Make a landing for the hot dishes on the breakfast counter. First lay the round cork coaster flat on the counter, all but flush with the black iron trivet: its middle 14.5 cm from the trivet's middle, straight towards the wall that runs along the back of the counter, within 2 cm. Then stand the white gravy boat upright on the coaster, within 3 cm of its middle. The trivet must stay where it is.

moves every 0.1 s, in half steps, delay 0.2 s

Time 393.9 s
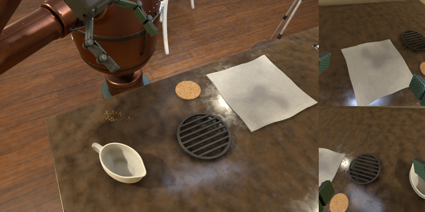C551 R488581362561570462444504417138e389585348 L616592452492560420401506514138e572566576

hold
R503504503500496500500
R508512509500490500500
R518526519500478500500
R530542529500468500500
R537556536500458500500
R543564541499454499500
R544568544499452499500
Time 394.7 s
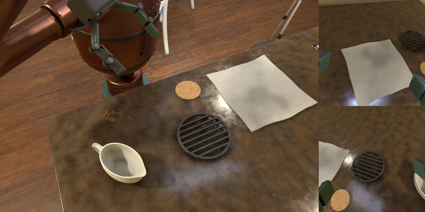C551 R490584364564570468452504412138e388589348 L616592452492560420401506514138e572566576

R545570548500450497500
R547574550500450497500e491552513
R547580553500450497500e491546513
R547586555500450497500
R549594560500450497500
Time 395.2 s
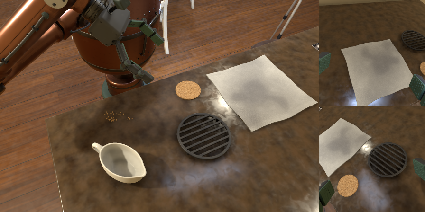C551 R500599373571570491485503401138e386600350 L616592452492560420401506514138e572566576

R550600564500452497500
R552606565498454496500
R551610569500458494500
R548614570500462494500
R545616570501468493500
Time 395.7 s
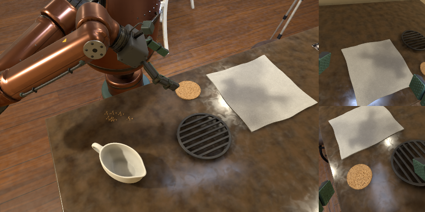C551 R511619386571569516520502402138e387607351 L616592452492560420401506514138e572566576

R541616569501474493500
R533602559500480494500e532536491
R524578545500488494500e530530497
R514550529500494497500
hold
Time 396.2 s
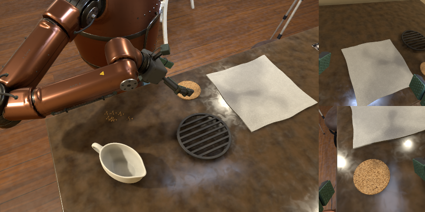C551 R520643400568566532542501409138e395614349 L616592452492560420401506514138e572566576

hold
hold
hold
R504508501500500500497
R510518504500500500487
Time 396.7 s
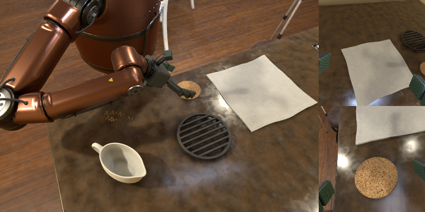C551 R522649404568565534544500410138e397617348 L616592452492560420401506514138e572566576

R519536509
R526548513500500500488
R528552514
R522544512500500500492
R513530506
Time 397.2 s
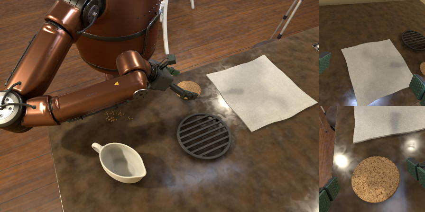C551 R525655405568565534544500410119e400620348 L616592452492560420401506514138e572566576

R504516504500500500470
hold
R500504500
hold
hold
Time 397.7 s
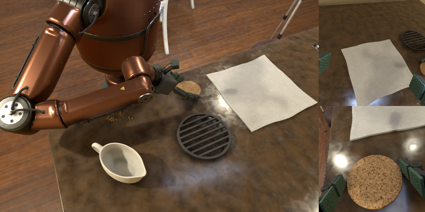C551 R528660406569564534544500410099e403626349 L616592452492560420401506514138e572566576

R500484500
R500464497
R505432486500506500500
R509416465500512500500
R519432431500526500500
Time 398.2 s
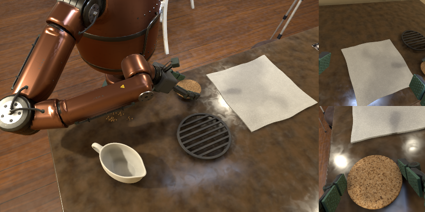C551 R528657406568565534544500410097e404625348 L616592452492560420401506514138e572566576

R530460398500536500500
R537486375500544500500
R538498368499548499500
R538504365499550499500
R538506365499552499500
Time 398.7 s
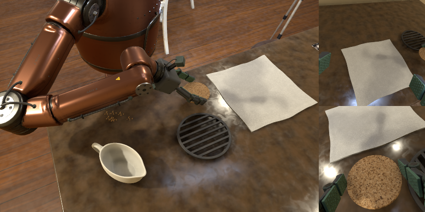C551 R533646388574565519524501403097e404618346 L616592452492560420401506514138e572566576

R538504365499552499500
R539504363499550501500
R538504365499550501500
R538506365499550501500
R538506365499550499500
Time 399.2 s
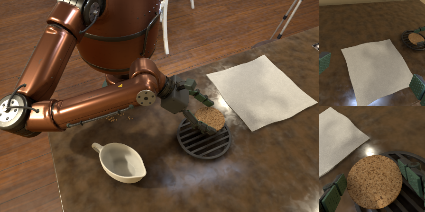C551 R541648359576565491488501401097e407621345 L616592452492560420401506514138e572566576

R536506363499552499500
R536508366499550499500
R533510374499548501500
R526520405499536501500
R518528438497524500500
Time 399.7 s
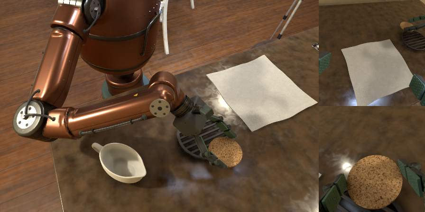C551 R549649331568565465454501411097e418625344 L616592452492560420401506514138e572566576

R507526471497512500500
hold
R500504497500502500500
hold
hold
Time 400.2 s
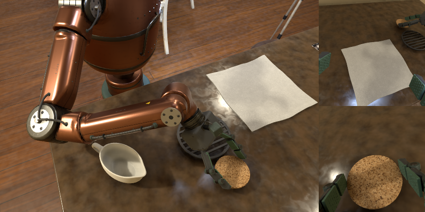C551 R552653320562565455442500419097e426629344 L616592452492560420401506514138e572566576

hold
R500506503
R499514504
R497526506
R497534506
R499532504
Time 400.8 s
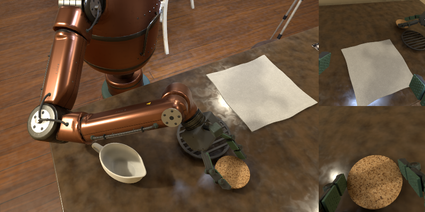C551 R552654320562565456441500419097e426629344 L616592452492560420401506514138e572566576

R499524501
R499514501
hold
hold
hold
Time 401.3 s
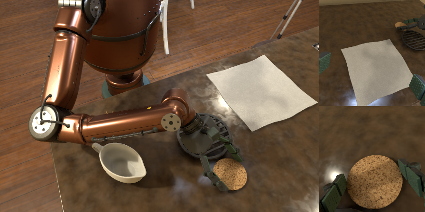C551 R552660321562565455441500419097e425632346 L616592452492560420401506514138e572566576

R500502500500500500512
hold
hold
hold
hold
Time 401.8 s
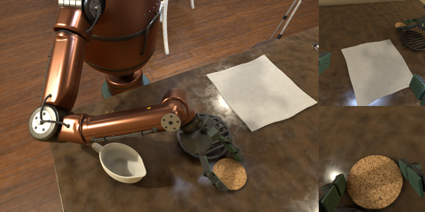C551 R552660321562565455441500419102e425632346 L616592452492560420401506514138e572566576

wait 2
R496480502500500500508
R492458506500500500516
R484420509
R470396513500500500518
R440402510
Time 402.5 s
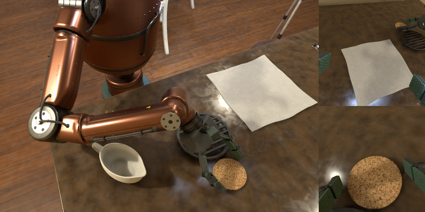C551 R551658321562565455441500419115e425631345 L616592452492560420401506514138e572566576

R405430507499498499506
R377462503
R363478501498496496500 L497498500
R358486499
R356490500497496497500
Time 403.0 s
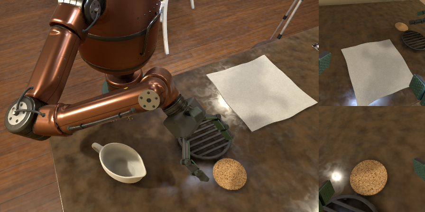C551 R537641323563564455442500419137e412621344 L616592452492559420401506514138e572566576

R354490498497498497500
R351492498497498497500
R351492498497498497500
R353492500e377500626
R354492501499498499500
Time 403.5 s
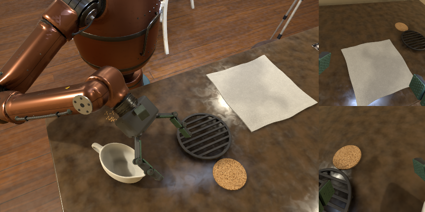C551 R508639323566562457445501417137e381622361 L616592452492559420401506514138e572566576

R360494501499498499500
R383496502
R411496501
R449498500499500499500
hold
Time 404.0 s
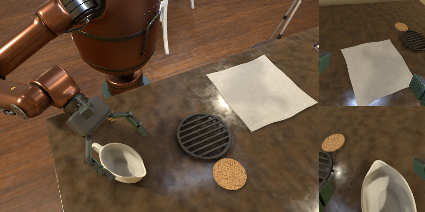C551 R478637323567561457446500416137e358622387 L616592452492559420401506514138e572566576

hold
hold
hold
R500512503500500500497
R500526506500500500487
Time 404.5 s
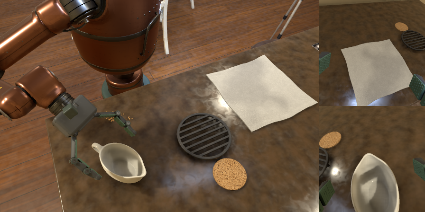C551 R472637323568560457446500416137e355622394 L616592452492560420401506514138e572566576

R500550508500502500500
R502568510500502500482
R500572508
R500562506500500500462
R500540503
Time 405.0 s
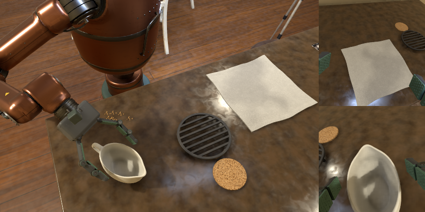C551 R472646325567560457446500416116e355626397 L616592452492560420401506514138e572566576

R499522501e502502504
R500508500
hold
hold
R500486500
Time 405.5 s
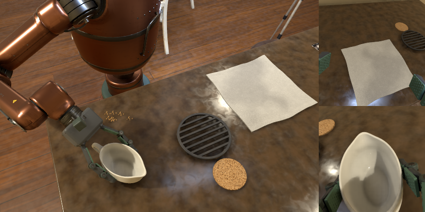C551 R472652325567560456446500416092e356629400 L616592452492560420401506514138e572566576

R501466501
R511434499
R525416499
R558424498
R592448496500500500500
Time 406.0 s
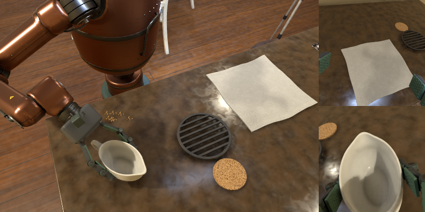C551 R473646325567560457446500416092e356627398 L616592452492560420401506514138e572566576

R617474492
R628490491e589494373
R628496491e598494381
R630498493e603490388
R630500493
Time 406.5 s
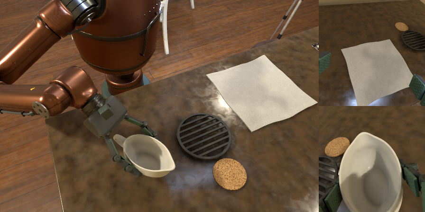C551 R494639323567560457446500416092e367624376 L616592452492560420401506514138e572566576

R631500494
R630500493
R630500493
R630500493
R631500494
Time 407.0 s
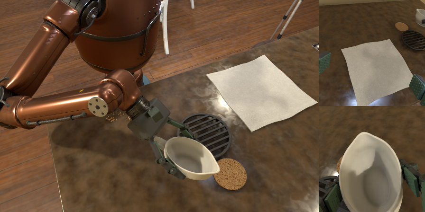C551 R522639322567560456445500416092e391622354 L616592452492560420401506514138e572566576

R629504494
R620510495
R588522498
R551530500
R520526502
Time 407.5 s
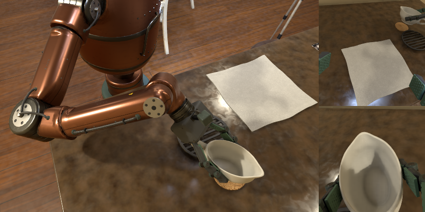C551 R548641320567561456445500416092e418622343 L616592452492560420401506514138e572566576

R506516503
hold
hold
hold
hold
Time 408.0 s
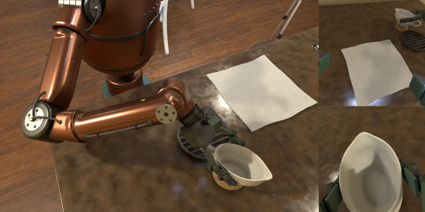C551 R553645319567560457446500416092e424626343 L616592452492560420401506514138e572566576

hold
R499496501
hold
R496494502
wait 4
R501504501
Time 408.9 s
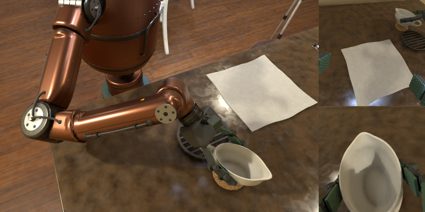C551 R553645320567560457446500416092e424626343 L616592452492560420401506514138e572566576

R501510501
R501522501
R500528500
R499528501
R499520501
R499510501
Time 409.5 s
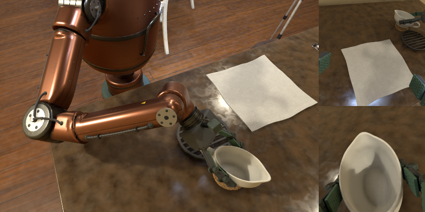C551 R553649319567560457446500416092e424627344 L616592452492560420401506514138e572566576

hold
hold
hold
R500502500500500500511
hold
hold
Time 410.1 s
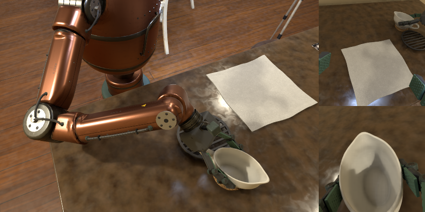C551 R553651319567560457446500416092e423629344 L616592452492560420401506514138e572566576

R499500501
hold
hold
R495490503500500500508
R488478508
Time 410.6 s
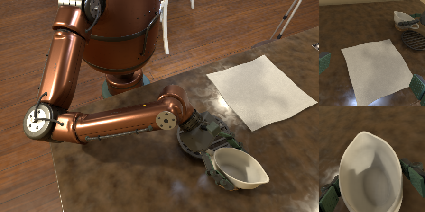C551 R553651320567560457446500416103e423629344 L616592452492560420401506514138e572566576

R474452514500500500516
R460426521
R447400520500500500514
R438388512
R435384501501498501516
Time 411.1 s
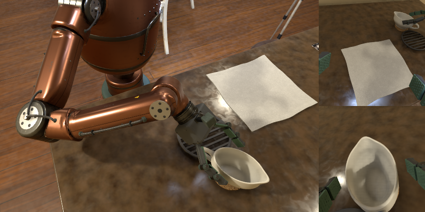C551 R548643322567560457446500416120e420626343 L616592452492560420401506514138e572566576

R436384494
R443396492500496500500
R456418493
R470448495
hold
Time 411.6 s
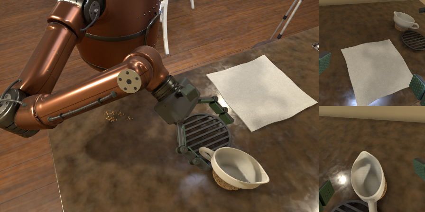C551 R535619322568560458447500415138e411613341 L616592452492559420401506514138e572566576

R494490497
hold
hold
hold
hold
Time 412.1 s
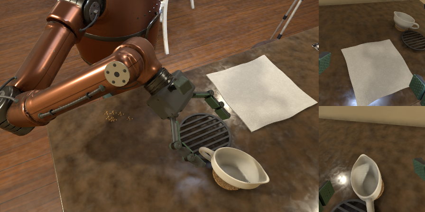C551 R533615321568560458447500415138e408610342 L616592452492560420401506514138e572566576

hold
hold
hold
hold
hold
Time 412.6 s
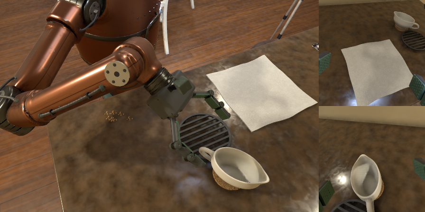C551 R533615321568560458447500415138e408610342 L616592452492560420401506514138e572566576

hold
hold
hold
hold
hold
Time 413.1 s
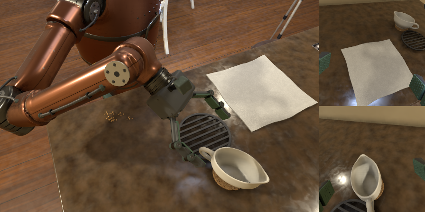C551 R533615321568560458447500415138e408610342 L616592452492560420401506514138e572566576

done
